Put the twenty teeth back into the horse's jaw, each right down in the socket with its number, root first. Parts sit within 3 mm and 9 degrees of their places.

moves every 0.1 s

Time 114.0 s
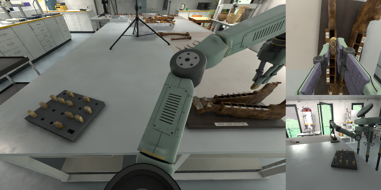C544 R632567345522598502513499401013e538542321 E499543

R511509506
R503504503
hold
hold
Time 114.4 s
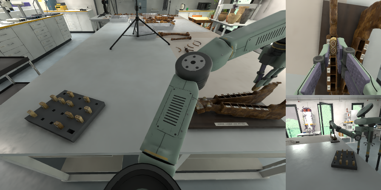C544 R635569347522597503513500401013e541543321 E499543

hold
hold
R499506500
R499512500
R499515500
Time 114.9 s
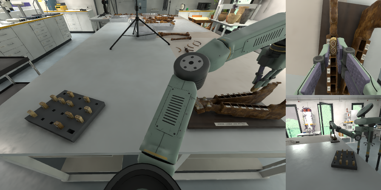C544 R635572347522597503513500401013e540544322 E499543

R499513500
R500511500
R500511500
R500514500
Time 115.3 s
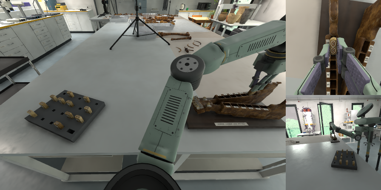C544 R634577347522597503513500401013e538546324 E499543

R500516501
R500515500
R500512500
R500509500
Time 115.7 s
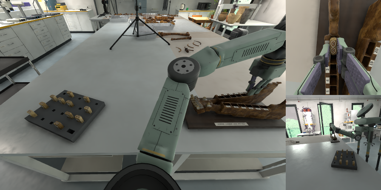C544 R634583347522597503513500401013e536549325 E499543

R500505500
hold
hold
R500501500500500501513
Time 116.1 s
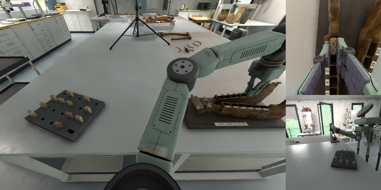C544 R634584347523597503513500401013e536550326 E499543

hold
R500500500500500500500
hold
R500500500
